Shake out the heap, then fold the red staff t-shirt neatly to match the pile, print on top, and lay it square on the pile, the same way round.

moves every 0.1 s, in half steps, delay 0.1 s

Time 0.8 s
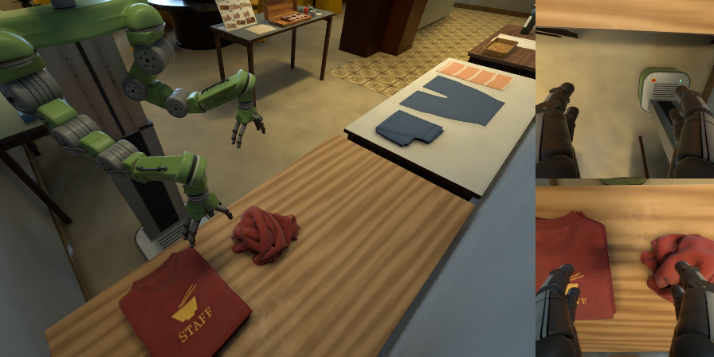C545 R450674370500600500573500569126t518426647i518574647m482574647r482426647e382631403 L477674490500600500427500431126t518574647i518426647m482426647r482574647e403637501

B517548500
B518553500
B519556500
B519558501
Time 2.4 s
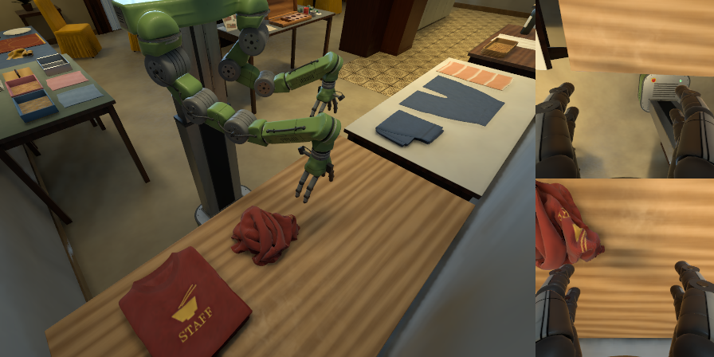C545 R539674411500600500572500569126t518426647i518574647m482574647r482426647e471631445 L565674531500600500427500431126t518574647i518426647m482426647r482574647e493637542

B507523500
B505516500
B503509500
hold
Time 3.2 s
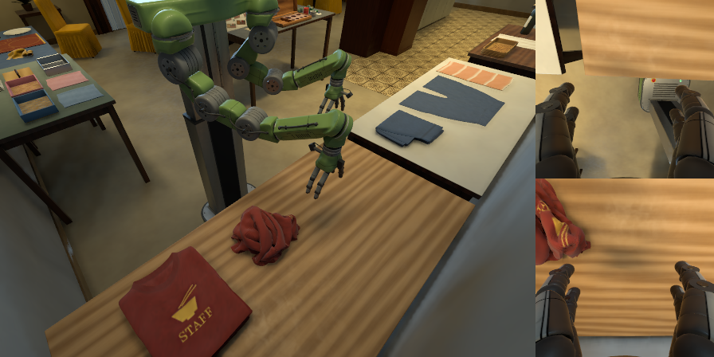C545 R549674416500600500572500569126t518426647i518574647m482574647r482426647e482631450 L575674536500600500427500431126t518574647i518426647m482426647r482574647e503637547

R477514481500488500500t500502500i500499500m500499500r500501500
R451528458500476500500t500507500i500493500m500493500r500507500
R439534451500470500500t500507501i500495501m500495501r500505501
R442532451500470500500t500508502i500487503m500487503r500513503
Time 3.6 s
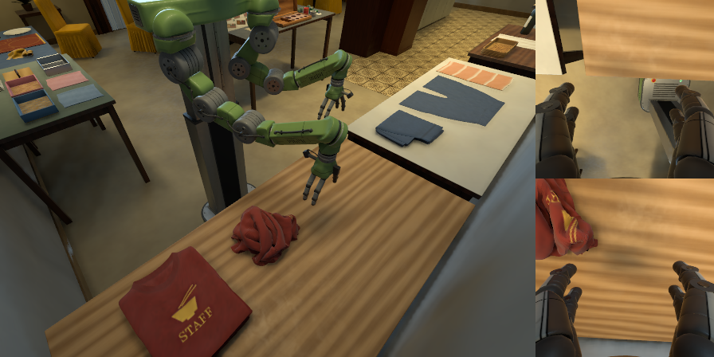C545 R544677412499600500566500575126t518429647i518571647m482571647r482429647e479634448 L576674536500600500427500431126t518574647i518426647m482426647r482574647e504637547

R447534455500470500500t500499499i500500499m500500499r500500499
R453534461500472500500t500503499i500496499m500496499r500504499
R459536467500472500500t500507499i500494498m500494498r500506498
R463536471499470498500t500510500i500491499m500491499r500509499
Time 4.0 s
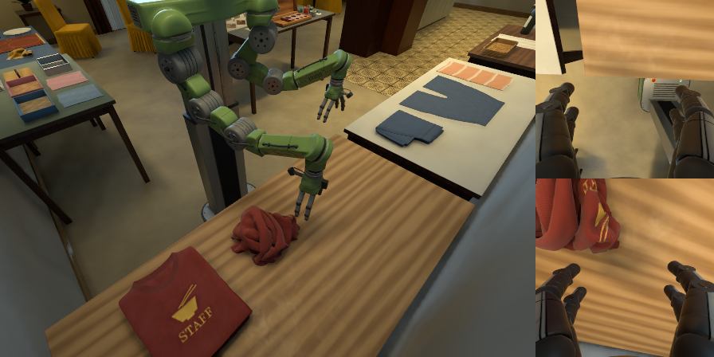C545 R532686400500600500545500589112t518435647i518564647m482564647r482436647e472639445 L575674536500600500427500431126t518574647i518426647m482426647r482574647e504637547

R469536477497470499500t500509499i500490499m500490499r500510499
R475536482498472501500t500507500i500489500m500489500r500511500
R482538490500478500500t500506500i500495500m500495500r500505500
R487538494500486500500t500506500i500495500m500495500r500505500
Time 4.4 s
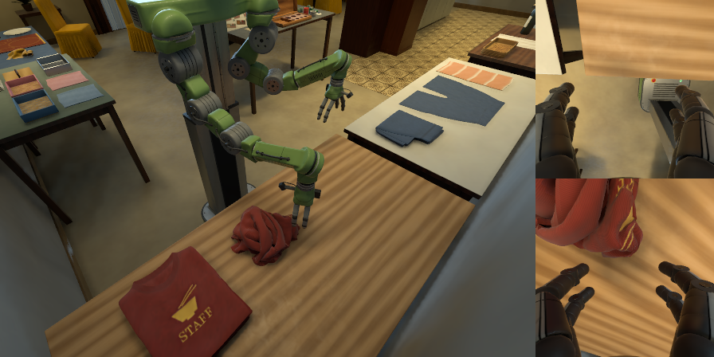C545 R526695396500600500524500597088t518447647i518551647m482551647r482449647e467642444 L575674536500600500427500431126t518574647i518426647m482426647r482574647e504637547

R491538496500492500500t500507500i500496500m500496500r500504500
R492538498t500503501i500486500m500486500r500514500
R493538500t500497500i500498500m500498500r500502500
R493540500t500501500i500501500m500501500r500499500
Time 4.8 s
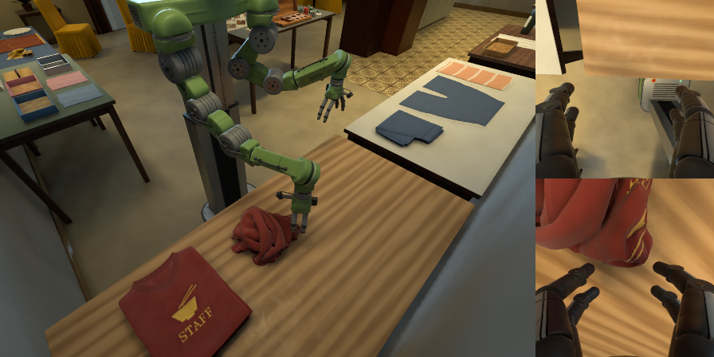C545 R525704395500600500519500598073t518453647i518542647m482542647r482458647e466645444 L575674536500600500427500431126t518574647i518426647m482426647r482574647e504637547

R493540500m500504500r500496500
R493540500i500502500
R496542500
R497538502
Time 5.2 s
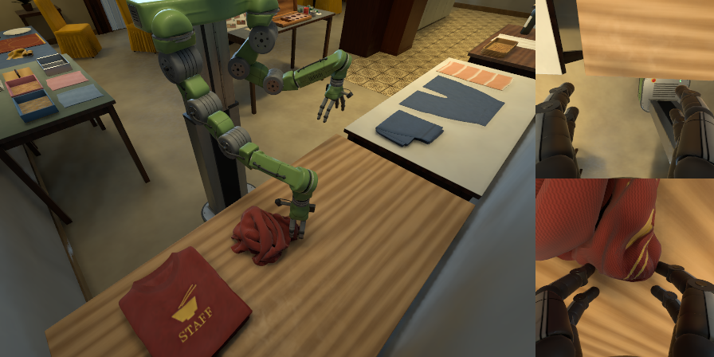C545 R524713394499600501519500598076t518454647i518545647m482545647r482455647e465647444 L575674536500600500427500431126t518574647i518426647m482426647r482574647e504637547

R497522502
R497508502
hold
hold
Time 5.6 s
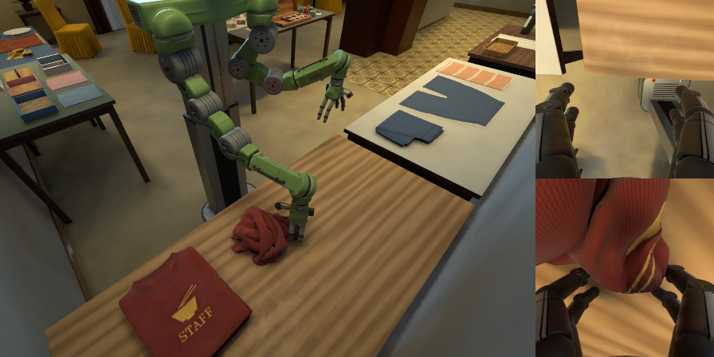C545 R524717395500600500519500598076t518454647i518545647m482545647r482455647e465648444 L575674536500600500427500431126t518574647i518426647m482426647r482574647e504637547

hold
hold
R496498500
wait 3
R492504502t500501500
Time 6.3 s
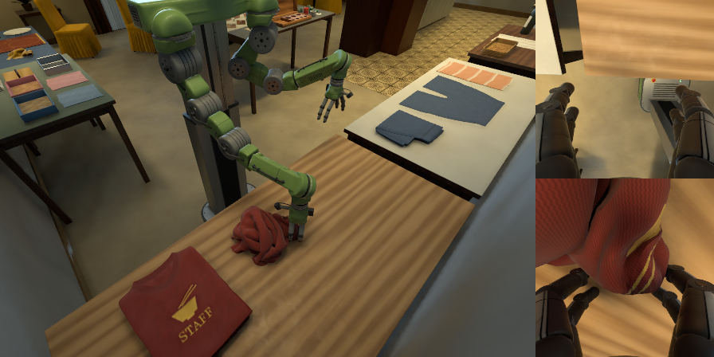C545 R523717394500600500519500598076t518454647i518545647m482545647r482455647e465648444 L575674536500600500427500431126t518574647i518426647m482426647r482574647e504637547

R489508502499500498500i500499500
R489510502t500504500i500494500m500494500r500506500
R491506501t500508499i500488499m500488499r500512499
R494504501t500510499i500485499m500485499r500515499
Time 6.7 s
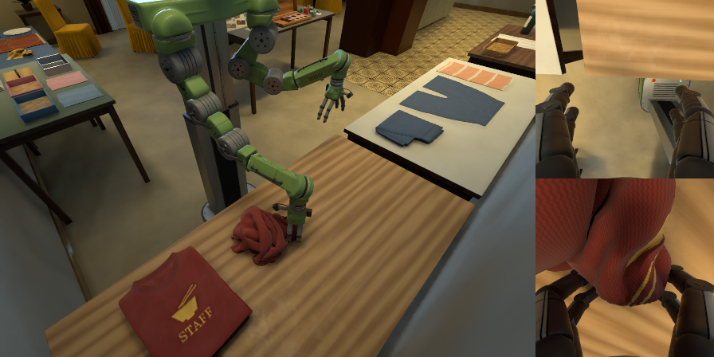C545 R522719395500600500519500598070t518456647i518542647m482542647r482458647e463650445 L575674536500600500427500431126t518574647i518426647m482426647r482574647e504637547

Rt500508499
Rt500507500m500493500r500507500
Ri500497500m500497500r500503500
Rt500501500i500501500m500501500r500498500
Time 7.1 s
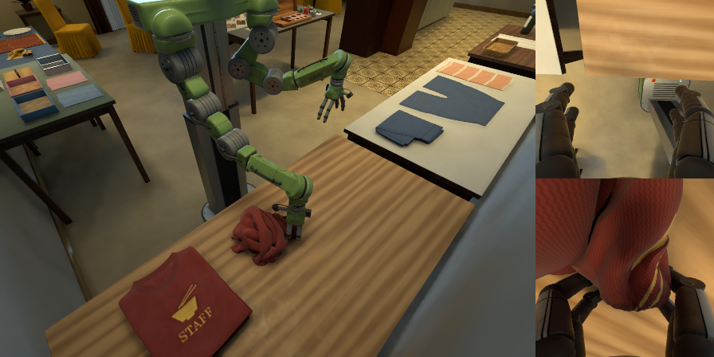C545 R522720395500600500519500598048t518466646i518530646m482529646r482471646e463650445 L575674536500600500427500431126t518574647i518426647m482426647r482574647e504637547

Rt500495501i500508501m500508501r500492501
Rt500491501i500512501m500512501r500488501
Rt500493500m500511500
Rr500494500
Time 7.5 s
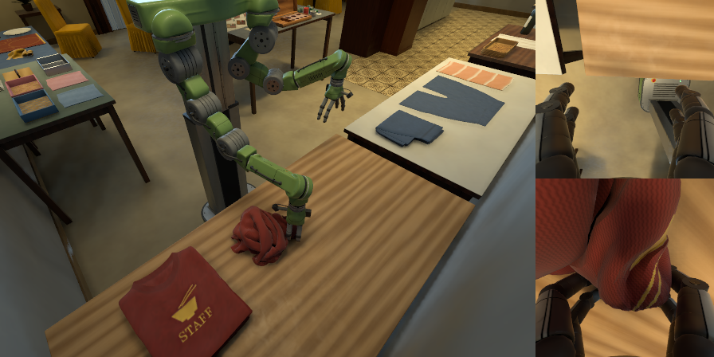C545 R522719395500600500519500598062t518461647i518538647m482537647r482463647e463650445 L575674536500600500427500431126t518574647i518426647m482426647r482574647e504637547

Rm500503500
hold
Rt500502500i500498500m500497500r500502500
Rt500505499i500493499m500492499r500507499
Rt500502500i500498500m500498500r500502500
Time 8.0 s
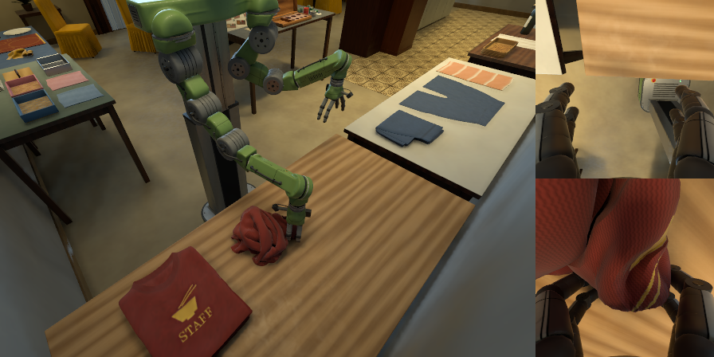C545 R522719395500600500519500598065t518460646i518540647m482540646r482460647e463650445 L575674536500600500427500431126t518574647i518426647m482426647r482574647e504637547

Rt500506499i500492499m500493499r500508499
Rt500502500i500499500m500499500r500501500
Rt500505500i500492499m500492499r500508499
Rt500511499i500484498m500484498r500515498
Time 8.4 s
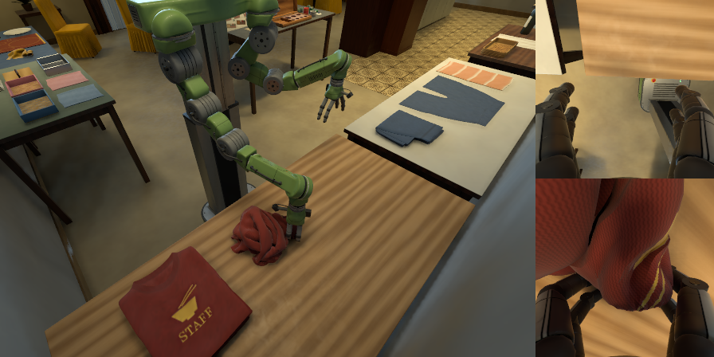C545 R522719395500600500519500598054t518464646i518534646m482535646r482466646e463650445 L575674536500600500427500431126t518574647i518426647m482426647r482574647e504637547

Rt500518496i500474493m500474493r500526493
Rt500522494i500471491m500471491r500529491
Rt500514497i500483495m500483495r500517495
Rt500506500i500494500m500495500r500505500
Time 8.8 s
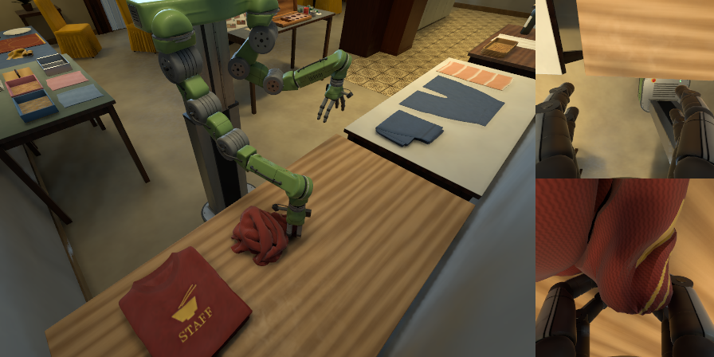C545 R522719395500600500519500598009t518484642i518509640m482509640r482491640e463650445 L575674536500600500427500431126t518574647i518426647m482426647r482574647e504637547

Rt500499501i500503502m500502502r500498502
Rt500493502i500512504m500511504r500489504
Rt500489503i500517505m500517505r500483505
Rt500490503i500517504m500516504r500484504
Ri500510502
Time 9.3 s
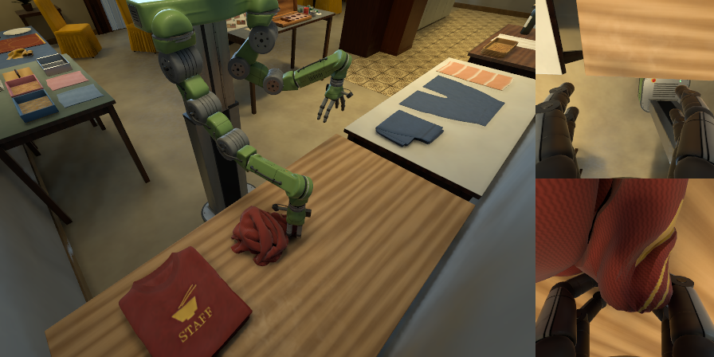C545 R522719395500600500519500598025t518478645i518518645m482518644r482482645e463650445 L575674536500600500427500431126t518574647i518426647m482426647r482574647e504637547

Ri500504501
Ri500501500
Rt500503500i500497500m500498500r500502500
Rt500508498i500489497m500490498r500511497
Rt500515495i500478493m500479493r500522493
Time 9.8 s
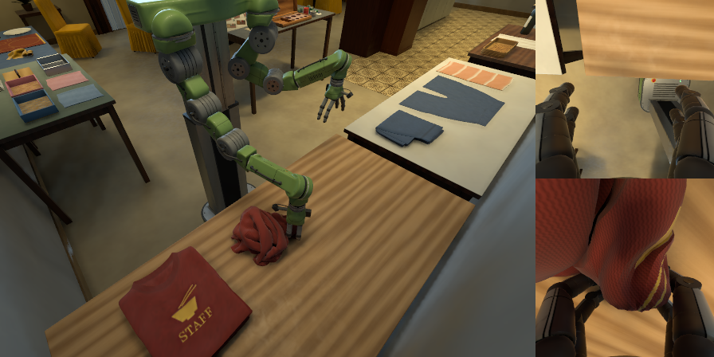C545 R522719395500600500519500598039t518473647i518528647m482527646r482473647e463650445 L575674536500600500427500431126t518574647i518426647m482426647r482574647e504637547

Rt500518493i500474490m500474490r500526490
Rt500513496i500483494m500483494r500517494
Rt500506500i500494500m500494500r500506500
Rm500495500r500505500
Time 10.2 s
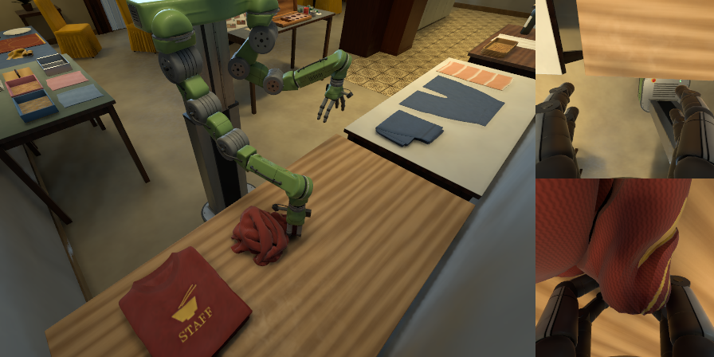C545 R522720395500600500519500598008t518487643i518510642m482510641r482491641e463650445 L575674536500600500427500431126t518574647i518426647m482426647r482574647e504637547

hold
Rt500507498i500492497m500493498r500508498
Ri500492497r500507498
Rt500509497i500489496m500490496r500511496
Rt500517492i500478489m500479489r500521489
Rt500522489i500470483m500471483r500528483
Rt500527484i500464476m500465476r500534476
Rt500528484i500463475m500464476r500536476
Rt500528483m500464475r500536475
hold
Ri500462474
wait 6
R498496501 L498494501
R498484501e502482499 L498482501e502484499
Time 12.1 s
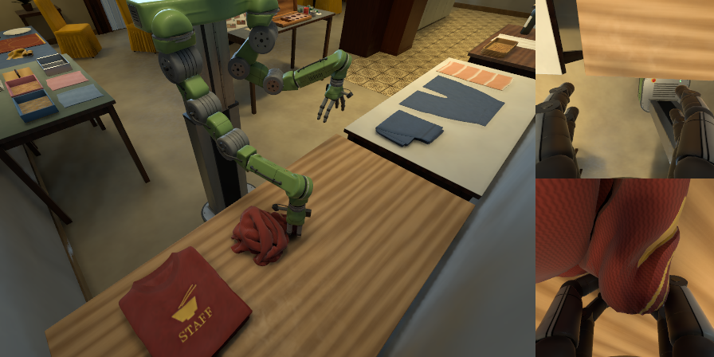C545 R522719395500600500519500598005t518489644i518510644m482509643r482492643e463650445 L575674536500600500427500431126t518574647i518426647m482426647r482574647e504637547

R498466501e502464499 L496468500e502468499
R497452499e502456499 L496454500e502456499
R497444502e502456499 L497446502e506456499
R497448502500502500500e502456499 L498448501e506456499
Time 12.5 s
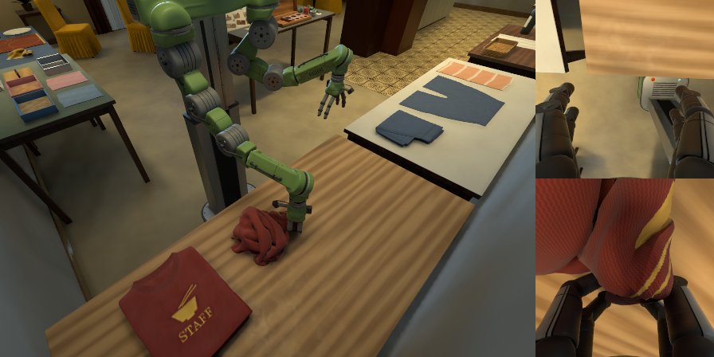C545 R522713395500600500519500598005t518489644i518510644m482509643r482492643e463644445 L575667536500600500427500431126t518574647i518426647m482426647r482574647e503631547

R498454501e503454498 L498456501e503458498
R500458500e503454498 L498458501e502458499
R500456500e503454498 L498456501e502458499
R498462501e502456499 L497464499e500458500
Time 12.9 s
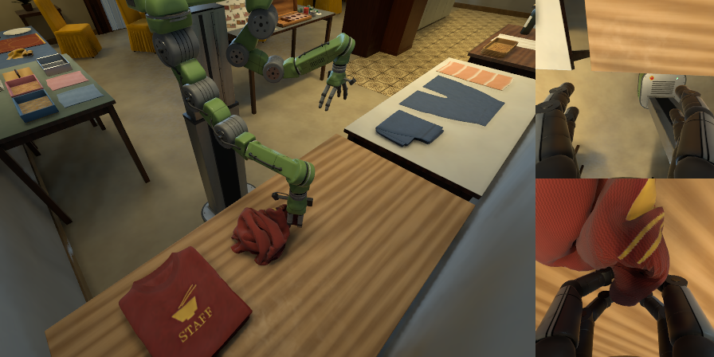C545 R521703395500600500520500598005t518489644i518510644m482509643r482492643e463635445 L575657536500600500427500431126t518574647i518426647m482426647r482574647e504621547

R496476500e503464498 L497478499e500470500
hold
hold
hold
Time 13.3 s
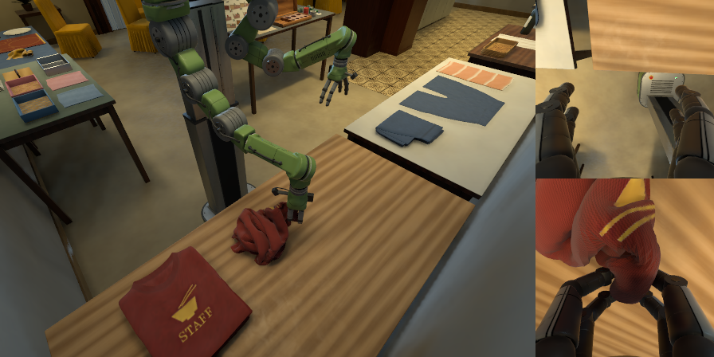C545 R521697395500600500520500598005t518489644i518510644m482509643r482492643e463628445 L575652536500600500427500431126t518574647i518426647m482426647r482574647e504615547

hold
hold
hold
R498472513497486499500
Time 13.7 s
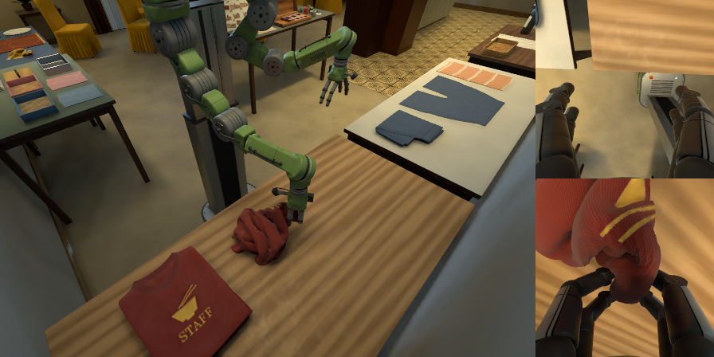C545 R521698395500600500520500598005t518489644i518510644m482509643r482492643e463628445 L575652536500600500427500431126t518574647i518426647m482426647r482574647e504615547

R499446522494472499500
R500438526493468497500
R498438527493468497500
R498442527494468499500
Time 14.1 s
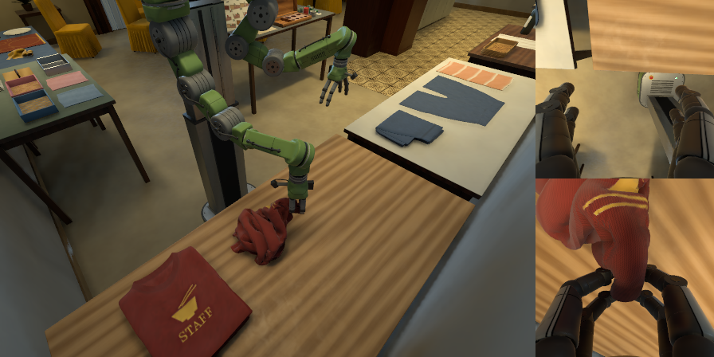C545 R522687399503600496501504600005t519489644i518510644m482509643r482492643e460630449 L575652536500600500427500431126t518574647i518426647m482426647r482574647e503615547

R499444524493466500500 L498498501
R500444523493466500500
R501446525494468499500
R499448524494468499500
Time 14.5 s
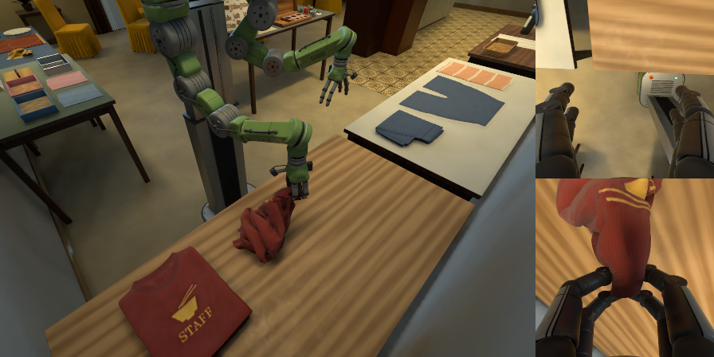C545 R522676403505599492479509597005t519489644i518510644m482509643r482492643e458630454 L575652536500600500427500431126t518574647i518426647m482426647r482574647e504615547

R499450524494468499500
R499452524493468497500
R499456524492468498500
R499460524491468501500
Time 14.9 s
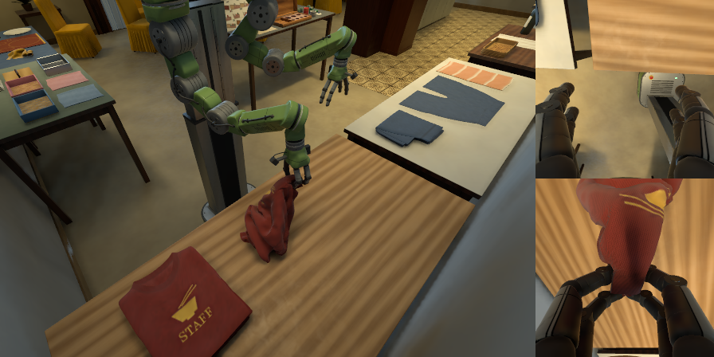C545 R522664409511599488454516587005t519489644i518510644m482508643r482492643e455629457 L575652536500600500427500431126t518574647i518426647m482426647r482574647e504615547

R500462523492468502500
R500462523490468504500
R500464523489470505500
R499464524487470506500
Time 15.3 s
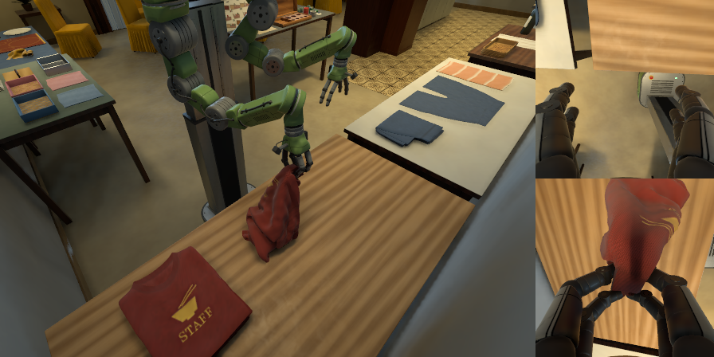C545 R522656414513598483434521572005t520489645i518510644m482508643r482492643e454627461 L575652536500600500427500431126t518574647i518426647m482426647r482574647e504615547

R499464524487470506500
R499464524489470505500
R500464523489470505500
R499466522487470506500m500465476
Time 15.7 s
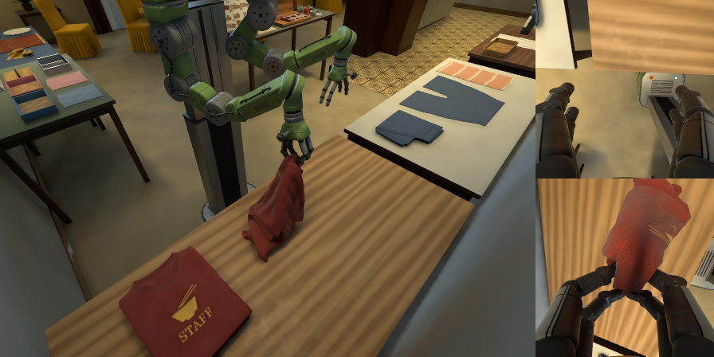C545 R522648419514596477419524553005t520489645i518509643m482508643r482492643e453624464 L575652536500600500427500431126t518574647i518426647m482426647r482574647e504615547

R500466523487468506500
R497468523489468505500i500463475
R497468523488470503500
R499470522486470504500
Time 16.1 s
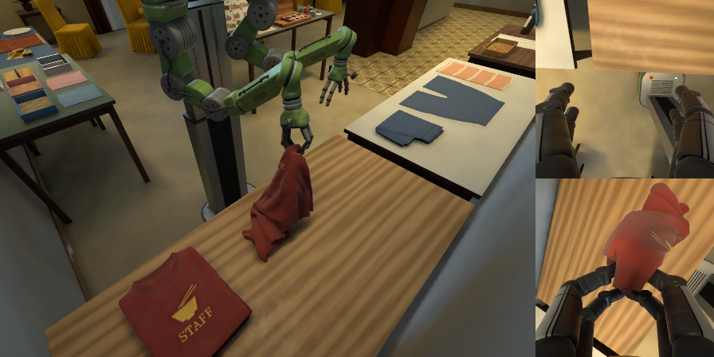C545 R523641424517594472408525530004t520489645i518509643m482508643r482492643e451621468 L575652536500600500427500431126t518574647i518426647m482426647r482574647e504615547

R500470523487470506500
R499470524489470505500
R497472523489470505500
R499474522489470505500
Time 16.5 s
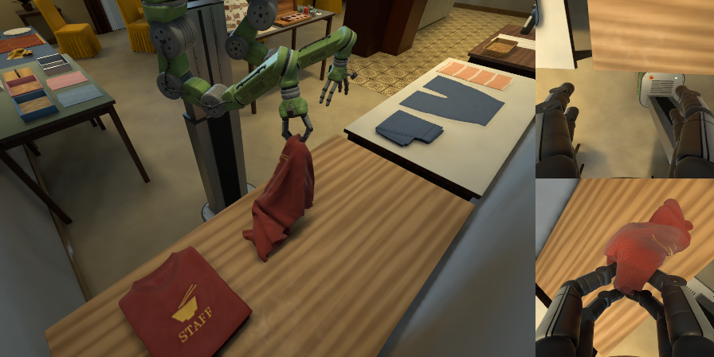C545 R523635429521592467403524506004t520489645i518509643m482508643r482492643e449619471 L575652536500600500427500431126t518574647i518426647m482426647r482574647e504615547

R499474522486468504500
R499476522486468504500
R499478522489470505500
R497478523489470505500
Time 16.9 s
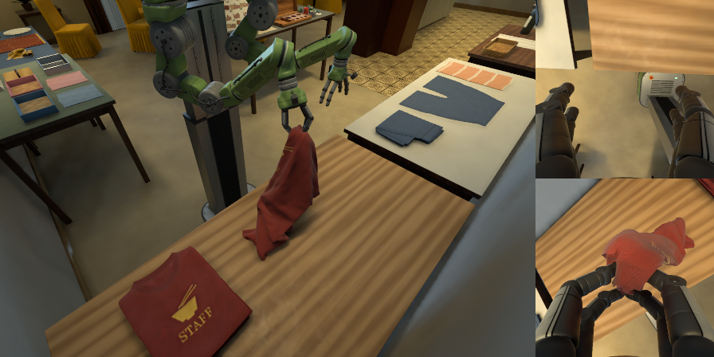C545 R524630433526589463404520481004t520489645i518509643m482507643r482492643e447618473 L575652536500600500427500431126t518574647i518426647m482426647r482574647e504615547

R499480522486468504500
R499482522486470504500
R499484522489470505500
R498484520489470505500
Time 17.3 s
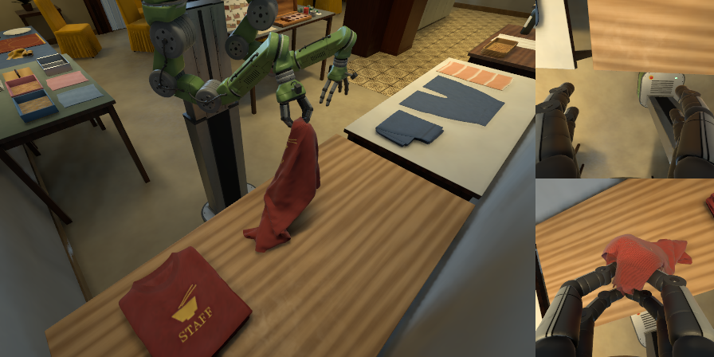C545 R524626438532587461411514458004t520489645i518509643m482507643r482492643e444617476 L575652536500600500427500431126t518574647i518426647m482426647r482574647e504615547

R498486520488472503500r500536475
R498492513492482502500
hold
R498498501500498500500
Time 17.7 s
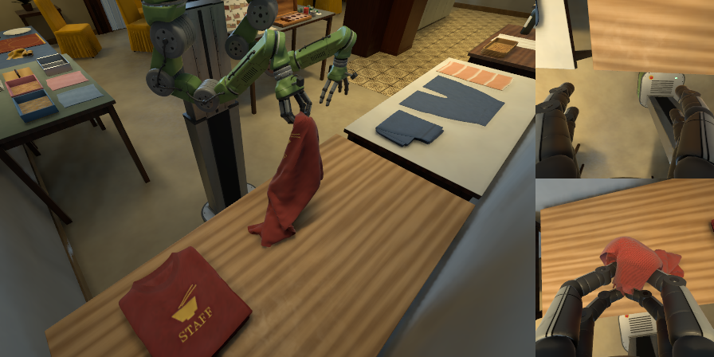C545 R524624441536585461419509443004t520489645i518508643m482507643r482492643e441617477 L575652536500600500427500431126t518574647i518426647m482426647r482574647e504615547

hold
hold
hold
B496500500
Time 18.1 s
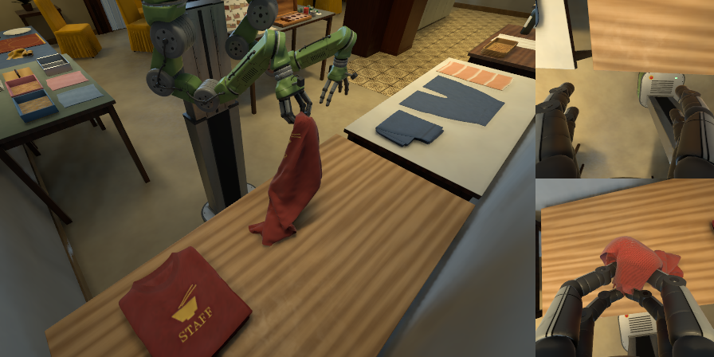C545 R525624441536585462419509442004t520489645i518508643m482507643r482492643e442617477 L575652536500600500427500431126t518574647i518426647m482426647r482574647e504615547

B488500500
B478500500
B468500500
B458500500
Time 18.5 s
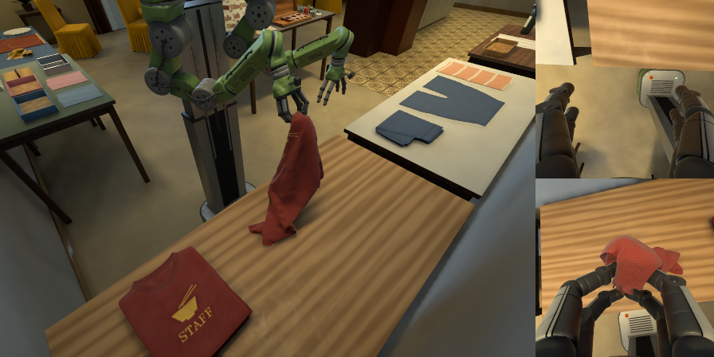C545 R521624445536585462419509442004t520489645i518508643m482507643r482492643e438617481 L572652540499600500427500431126t518574647i518426647m482426647r482574647e500615551

B450500500
B444500500
B440500500
B437500500
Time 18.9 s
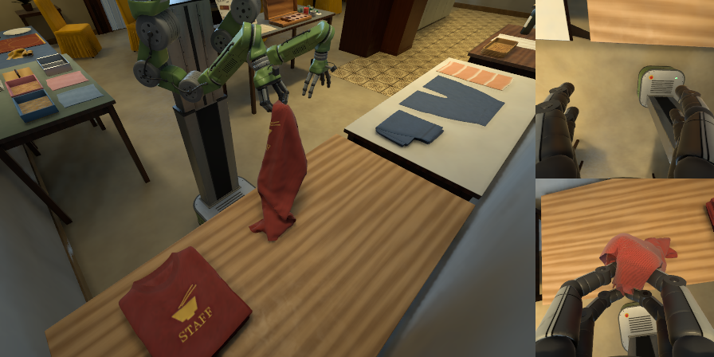C545 R504623463537585462419509442004t520489645i518508643m482507643r482492643e423617496 L555652558500600500428500431126t518574647i518426647m482426647r482574647e485615566

B436500500
B437500500
B440500501
B444500501
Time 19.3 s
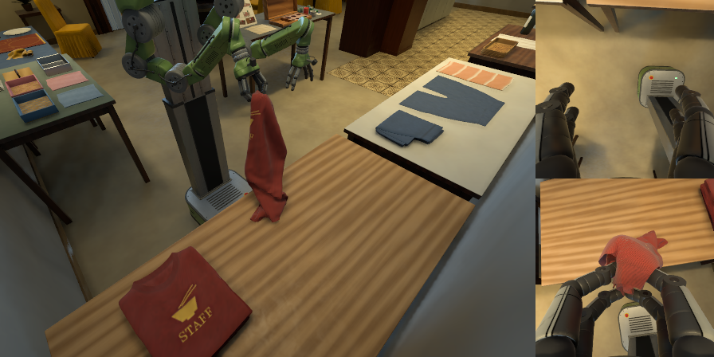C545 R485624483536585462419509442004t520489645i518508643m482507643r482492643e404617516 L536652578500600500427500431126t518574647i518426647m482426647r482574647e466615586

B449500500
B456500500
B465500500
B475500500
